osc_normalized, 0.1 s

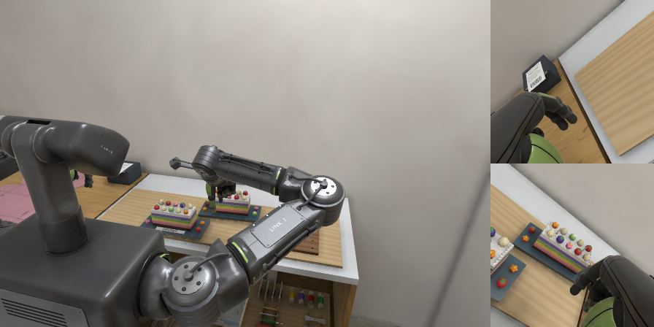R 448 -118 1032, 0 0 -100, 100 0 0, 34, tips 15 13 124, 15 80 125, 7 44 74, -10 40 66, -21 39 60. L 443 392 1012, 0 0 -100, -100 1 0, 69, tips 15 -5 124, 23 -89 125, 6 -88 125, -10 -40 66, -22 -39 60. Base. Camera -303 -392 1536, 88 22 -42, 24 -97 1

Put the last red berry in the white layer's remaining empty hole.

[-0.004, -0.008, 0.000, 0.000, 0.000, 0.000, 0.30, 0.000, 0.000, 0.000, 0.000, 0.000, 0.000, 0.000, 0.000, 0.000, 0.000, 0.000, 0.000, 0.000, 0.000, 0.000, 0.001, 0.002, -0.001, 0.000, 0.000, 0.000, -0.44, 0.000, 0.000, 0.000, 0.000, 0.000, 0.000, 0.000, 0.000, 0.000, 0.000, 0.000, 0.000, 0.000, 0.000, 0.000, 0.000, 0.000, 0.000]
